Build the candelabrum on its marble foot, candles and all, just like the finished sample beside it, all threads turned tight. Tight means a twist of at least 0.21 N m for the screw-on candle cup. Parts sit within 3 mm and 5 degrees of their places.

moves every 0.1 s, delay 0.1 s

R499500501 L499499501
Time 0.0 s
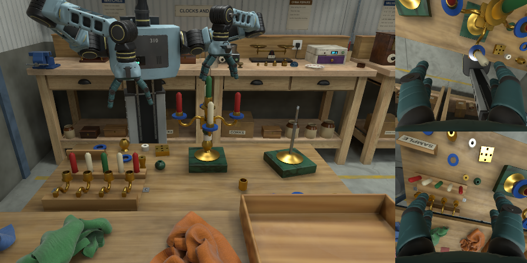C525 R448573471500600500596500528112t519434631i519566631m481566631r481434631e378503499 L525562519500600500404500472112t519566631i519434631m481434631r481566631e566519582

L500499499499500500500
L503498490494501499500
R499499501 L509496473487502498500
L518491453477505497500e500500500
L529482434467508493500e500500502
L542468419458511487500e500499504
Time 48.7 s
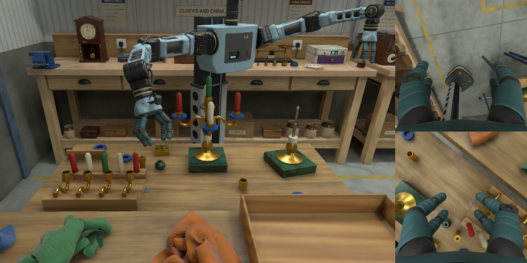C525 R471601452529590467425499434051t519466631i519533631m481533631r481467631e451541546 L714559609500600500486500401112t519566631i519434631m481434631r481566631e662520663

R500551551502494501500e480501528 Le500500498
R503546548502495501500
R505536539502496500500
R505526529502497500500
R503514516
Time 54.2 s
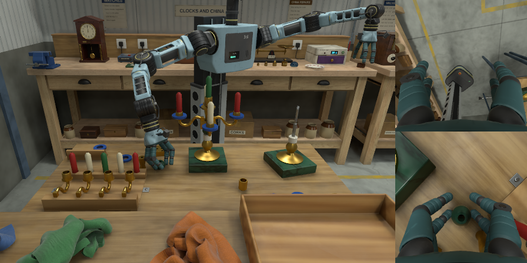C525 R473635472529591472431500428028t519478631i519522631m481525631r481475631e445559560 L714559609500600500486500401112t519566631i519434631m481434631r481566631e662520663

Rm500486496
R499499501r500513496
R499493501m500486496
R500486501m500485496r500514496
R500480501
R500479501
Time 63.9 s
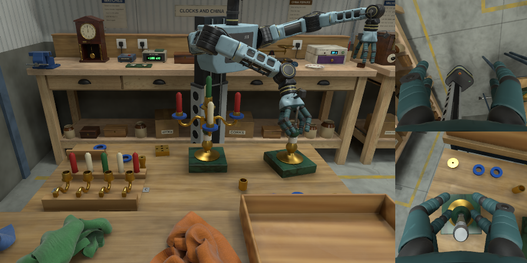C525 R595602478516580443404500473042t519471631i519529631m481524631r481476631e515529524 L715559609500600500486500401112t519566631i519434631m481434631r481566631e662520664

Rm500479490r500522490
Ri500501500m500481492r500521491
Rm500482493r500519492
Rm500484494r500518493
Rm500485495r500517494
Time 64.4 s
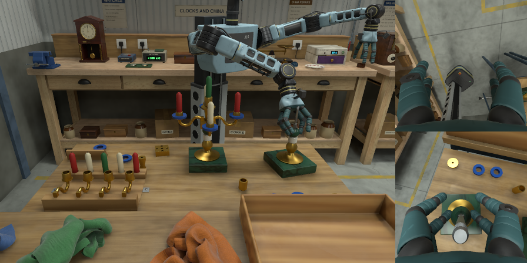C525 R595602478516580443404500473049t519467631i519533631m481524629r481475630e515529524 L715559609500600500486500401112t519566631i519434631m481434631r481566631e662520664

Rm500487495r500515494
Rm500488496r500514495
Rm500490497r500512496
Rm500491498r500511497
Rm500493498r500509498
Rm500494499r500508498
Rm500496499r500507499
Rm500497500r500505499
Rm500499500r500504500
Rm500500501r500503500
Rm500501500r500501500
Rm500502500r500500501
Rm500503500r500499500
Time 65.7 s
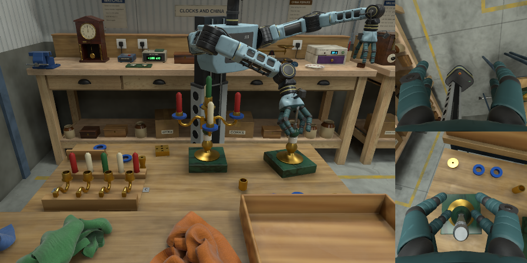C525 R595602478516580442404500473049t519467631i519533631m481527630r481474630e515529524 L715559610500600500486500401112t519566631i519434631m481434631r481566631e662520664

Rm500504500r500498500
Rm500505501r500497500
Rr500495501
Rr500495501
hold
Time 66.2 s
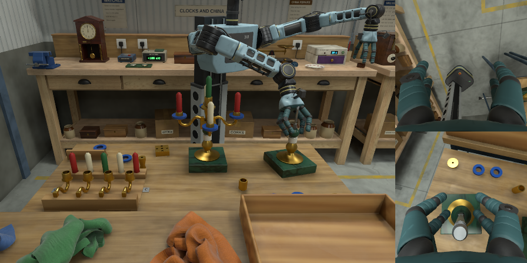C525 R595602478516580442404500472049t519467631i519533631m481532631r481470631e515529524 L715559609500600500486500401112t519566631i519434631m481434631r481566631e662520663

Rm500501500
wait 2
R498494505
R496489510
R495483515
R493478519
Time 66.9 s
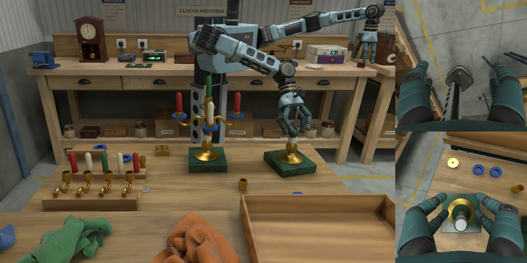C525 R594600480516580442404500472049t519467631i519533631m481533631r481468631e514527524 L715559609500600500486500401112t519566631i519434631m481434631r481566631e662520663

R491470525
R488462532
R483454539
R476449542501501501500e475473508
R469446542503501501500
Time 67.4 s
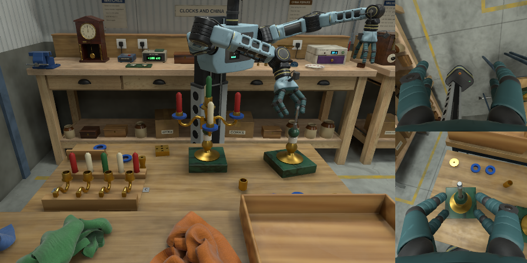C525 R590587491517580442404500472049t519467631i519533631m481533631r481468631e507521524 L715559609500600500486500401112t519566631i519434631m481434631r481566631e662520663

R461447539504501502500
R452451532505502502500
R443456524506502502500t500494500i500506500m500506500r500494500
R435464515508502503500t500490500i500510500m500510500r500489500
R430472508509502503500
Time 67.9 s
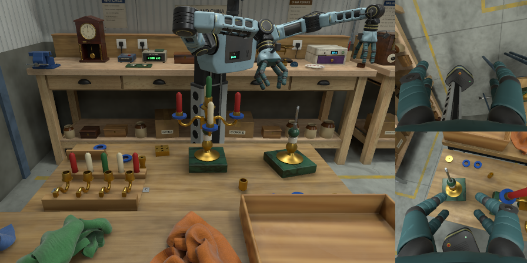C525 R570563508515583447403500474054t519464631i519535631m481535631r481465632e483514530 L715559610500600500486500401112t519566631i519434631m481434631r481566631e662520663

R426479501510503503500
R424485497510503503500
R423490495510503503500
R423493494510502504500
R423495495510502504500
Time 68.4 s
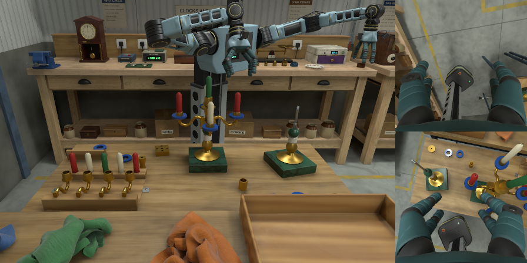C525 R541555508511590457403501477069t519457631i519542631m481542631r481457631e462527537 L714559609500600500486500401112t519566631i519434631m481434631r481566631e662520663

R423497497510502504500
R423501499510502503500
R423506500510502503500e478535532
R424515501510502503500e477527539
R427524502510502503500e477516544
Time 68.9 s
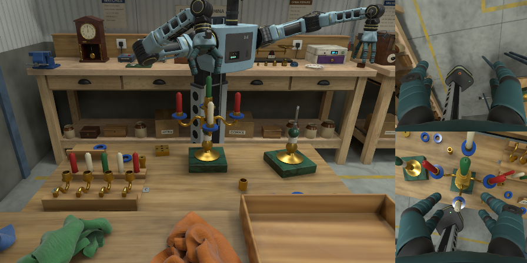C525 R508555506508595470402501479069t519457631i519543631m481543631r481457631e448546550 L714559609500600500486500401112t519566631i519434631m481434631r481566631e662520663

R433535503510501503500e477506549
R439545503510501503500e478495552
R449554502509501503500e482483549
R457561502508501503500e487480541
R466567501507501503500
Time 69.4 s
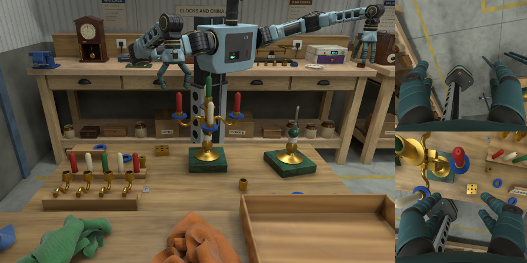C525 R479574507504599486402501480069t519457631i519543631m481543631r481457631e437547575 L714559609500600500486500401112t519566631i519434631m481434631r481566631e662520663

R473571501506501502500
R480573500506501502500
R485574499505501501500e501501496
R490572499505501501500e502502489
R494566499504501501500e503503485
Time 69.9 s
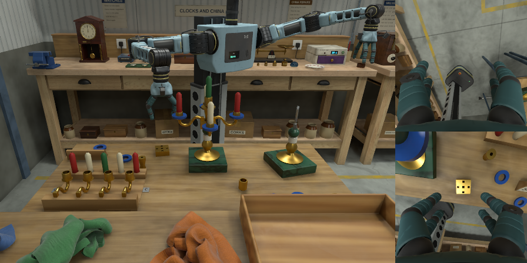C525 R469602507501600496402500482069t519457631i519543631m481543631r481457631e436544578 L714559609500600500486500401112t519566631i519434631m481434631r481566631e662520663

R496553500e503502486
R498538500501500501500
R498521501
R499509501500500500500
hold
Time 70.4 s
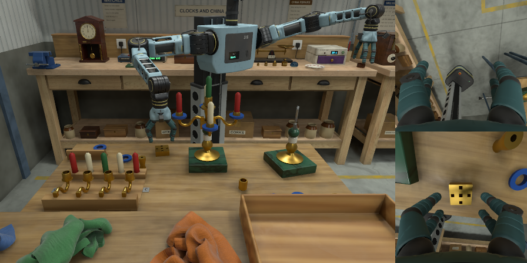C525 R467624506499600500402500482069t519457631i519543631m481543631r481457631e437545573 L714559609500600500486500401112t519566631i519434631m481434631r481566631e662520663

hold
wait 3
R502499501
hold
hold
hold
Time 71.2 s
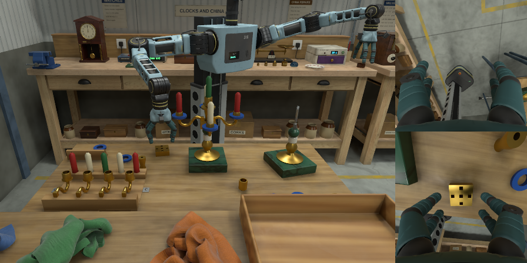C525 R468624506500600500402500482069t519457631i519543631m481543631r481457631e437545572 L714559609500600500486500401112t519566631i519434631m481434631r481566631e662520663

hold
R500508501e502495494 Le501496501
R501517501
R501526501
R500530501
R500525501
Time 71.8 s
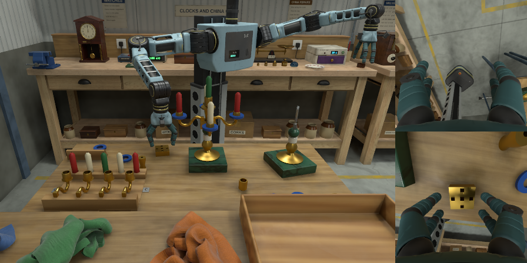C525 R468629506500600500402500482069t519457631i519543631m481543631r481457631e438544570 L714559609500600500486500401112t519566631i519434631m481434631r481566631e662519663

R499518501
R499510501
hold
hold
Rt500506500i500494500m500494500r500505500
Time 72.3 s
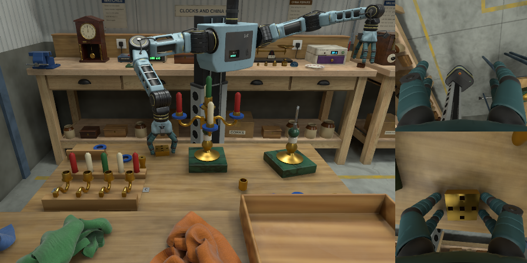C525 R468637506500600500402500482069t519457631i519543631m481543631r481457631e439544566 L714559609500600500486500401112t519566631i519434631m481434631r481566631e662519663

Rt500512500i500489500m500488500r500511500
Ri500489500m500489500r500511500
Rt500503500i500494500m500494500r500505500
Rt500511498i500479496m500480496r500518496
Rt500524493i500462487m500463487r500535488
Rt500531489i500454480m500454480r500545481
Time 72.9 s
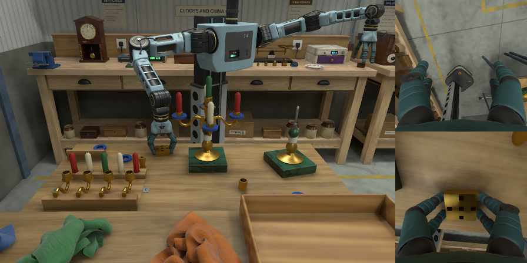C525 R468637506500600500402500482050t519467631i519534631m481533631r481467631e439544566 L714559609500600500486500401112t519566631i519434631m481434631r481566631e662519663

Rt500529490i500456481m500457481r500542482
Rt500526492i500459484m500460484r500539485
Rt500524493i500462486m500463486r500536487
Rt499522494i500464487m500465487r500534488
Rt499521494i500465488m500466488r500533489
Ri500466489m500467489r500532490
hold
R500498501
Rt500522494i500465488m500466488r500533489
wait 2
R500491501
R500483501e497502509
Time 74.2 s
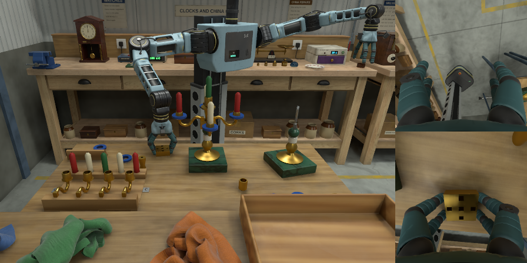C525 R468637506500600500402500482050t518467630i519534631m481533631r481467631e439544566 L714559609500600500486500401112t519566631i519434631m481434631r481566631e662519663

R500478501
R500476502
R500482501
hold
hold
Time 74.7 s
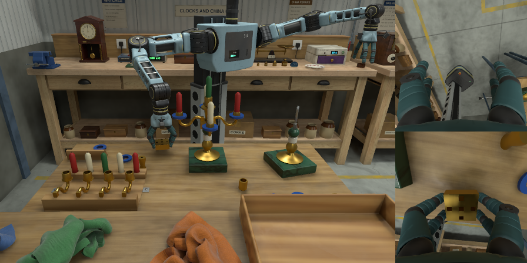C525 R468629506500600500402500482050t518467630i519534631m481533631r481467631e438544570 L714559609500600500486500401112t519566631i519434631m481434631r481566631e662519663

hold
hold
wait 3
R501498502
hold
hold
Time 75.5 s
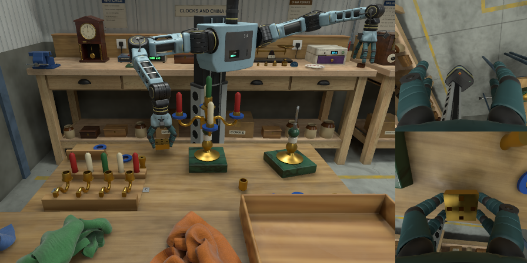C525 R468629506500600500402500482050t518467630i519534631m481533631r481467631e438544570 L714559609500600500486500401112t519566631i519434631m481434631r481566631e662519663

hold
hold
R498496497500502499500
R494490488500506498500
R488480475500513496500e503505492
R481469463499521494500e504505489
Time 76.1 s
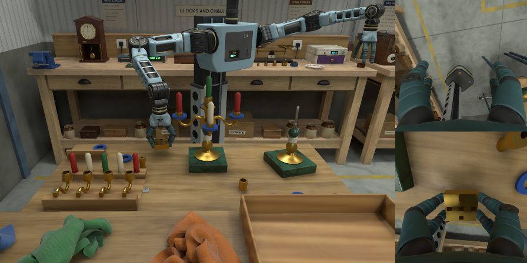C525 R466627502502600500401502489050t518467630i519534631m481533631r481467631e438544569 L714559609500600500486500401112t519566631i519434631m481434631r481566631e662519663

R473457452498530491500e506505484
R463443444496539489500e508504480
R450425438493552486500e509504479
R435406440488567484500e507501484
R425399453484576485500e504501492
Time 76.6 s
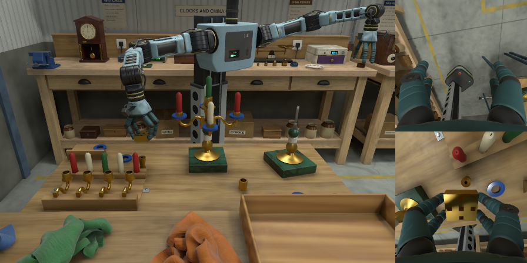C525 R452605480516598491411518541050t518467630i519534631m481533631r481467631e441546563 L714559609500600500486500401112t519566631i519434631m481434631r481566631e662519664

R422405473481577488500e500506502
R426420492481570493500e497508509
R434437505483561497500e496509513
R445453511485550501500e496509513
R459467512489538502500
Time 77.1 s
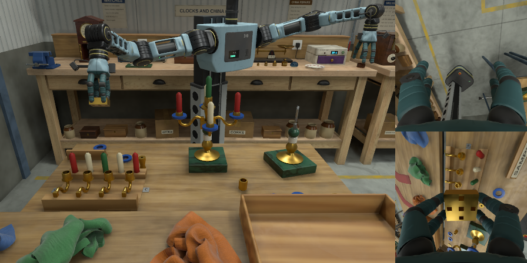C525 R420570470500589454492546589050t518467630i519534631m481534631r481467631e441548563 L714559609500600500486500401112t519566631i519434631m481434631r481566631e662519663

R474480509492524503500
R488489506
hold
R500496502
hold
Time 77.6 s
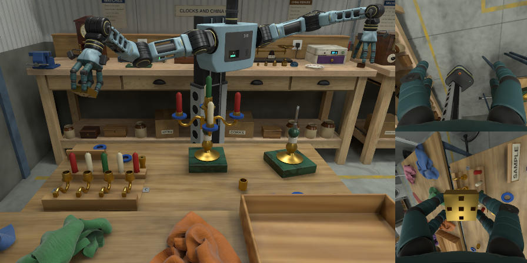C525 R410563472484584449516553583050t518467630i519534631m481534631r481467631e440550566 L714559609500600500486500401112t519566631i519434631m481434631r481566631e662519663

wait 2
R505495500
R516491493501498500500
R533485483502496499500
R553479472504494499500
R574474465506492498500
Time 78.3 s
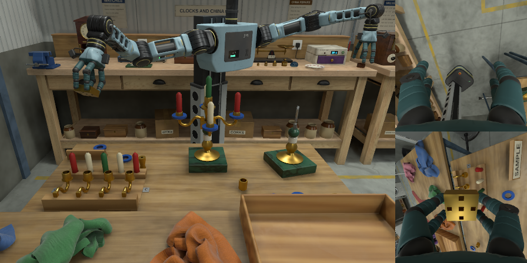C525 R417561468486585450513552585050t518467630i519534631m481534631r481467631e442546561 L714559609500600500486500401112t519566631i519434631m481434631r481566631e662519663

R595471462507490498500
R614468464508488498500t500521495i499465488m499466489r499532490
R632468471509487498500i499465488m499466489r499532490
R648470482511486498500i499465488m499466489r499532490e555464448
R660475497512486499500i499465488m499466489r499532490e562462454
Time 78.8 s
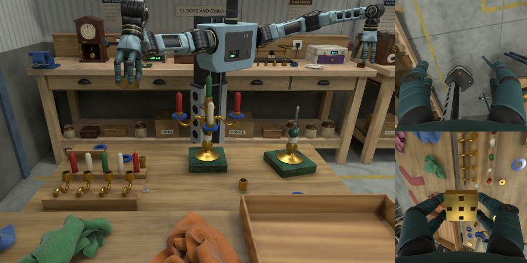C525 R464549453496591460500540591050t518467630i519534631m481534631r481467631e457533540 L714559609500600500486500401112t519566631i519434631m481434631r481566631e662519663

R666480516513486500500i499465488m499466489r499532490e568460462
R667488537514487500500i499465488m499466489r499532490e573464469
R663498558515488500500i499465488m499466489r499532490e575468477
R653508576515490500500i499465488m499466489r499532490e572475485
R636517591515491500500i499465488m499466489r499532490e567481491
